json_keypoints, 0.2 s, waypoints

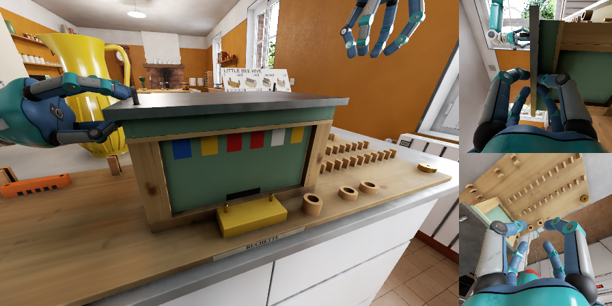R 430 -383 261, 0 -1 -100, -95 -30 0, 42, tips 0 -27 123, 27 0 123, 0 28 123, -27 0 123. L 434 43 177, 3 -100 9, -72 -9 -69, 20, tips 0 12 121, 20 0 123, 0 -21 123, -13 0 121. Base. Head -17 24. Camera 165 -27 210, 87 -27 -41, -30 -96 0
{"right": {"points": [430.0, -382.8, 380.5, 459.7, -374.3, 260.6, 400.9, -392.6, 260.5], "thumb": [0.0, -27.3, 123.3], "index": [27.4, 0.0, 122.7], "middle": [0.0, 27.7, 123.1], "ring": [-27.4, 0.0, 122.8]}, "left": {"points": [430.0, 162.2, 166.0, 419.8, 41.1, 162.9, 448.4, 44.5, 190.2], "thumb": [0.0, 12.0, 121.4], "index": [20.4, 0.0, 122.7], "middle": [0.0, -21.0, 123.3], "ring": [-12.9, 0.0, 121.4]}, "base": [0.0, 0.0, 0.000], "head": [-0.300, 0.419]}

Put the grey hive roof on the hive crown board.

{"right": {"points": [428.5, -382.7, 380.1, 459.3, -373.6, 260.5, 400.3, -391.7, 259.8], "index": [26.9, 0.0, 122.6], "middle": [0.0, 27.2, 123.0], "ring": [-26.7, 0.0, 122.7]}, "left": {"points": [429.9, 162.1, 165.6, 413.5, 40.2, 156.8, 454.5, 45.2, 196.0], "thumb": [0.0, 25.2, 122.9], "index": [24.2, 0.0, 122.3], "middle": [0.0, -23.2, 122.7], "ring": [-21.4, 0.0, 122.9]}, "base": [-0.2, -0.1, 0.001], "head": [-0.298, 0.419]}
